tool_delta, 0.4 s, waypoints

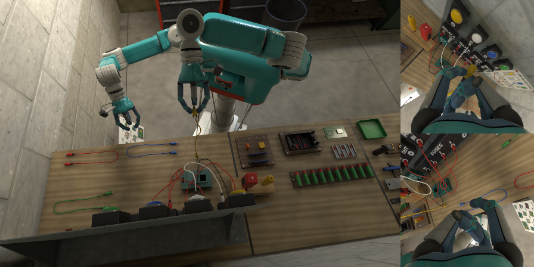R -271 753 375, 23 80 -55, -31 60 74, 0, tips 0 22 80, 15 0 123, 0 -8 98, -15 0 123. L -10 507 309, 6 69 -72, 5 -73 -69, 0, tips 0 -22 80, 10 0 122, 0 8 98, -12 0 123. Base. Camera 1860, 1 91 42, 100 -1 0

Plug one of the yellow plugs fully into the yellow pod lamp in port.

R500500500t500501505i500500500m500490490r500500500 L508495516500500500500t500499505i485500491m500509489r512500494 B500500500
